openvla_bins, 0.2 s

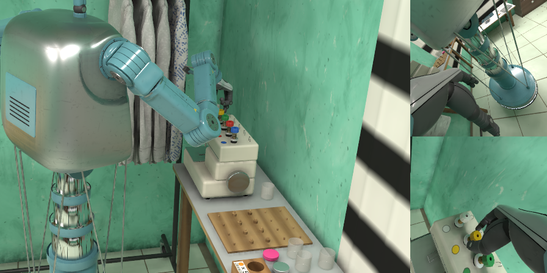R 52 -93 2099, -7 92 40, 76 -21 61, 17, tips 17 25 125, 15 70 126, 6 44 74. L -517 34 2172, -13 88 45, -61 -43 67, 96, tips 15 12 123, 21 -106 124, 4 -106 125. Base. Camera 1752, 6 -92 -40

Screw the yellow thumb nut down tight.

129 129 127 133 60 99 47 128 128 128 128 128 128 128 128 128 128 128 128 128 128 128 255 128 128 128 128 128 128 128 128 128 128 128 128
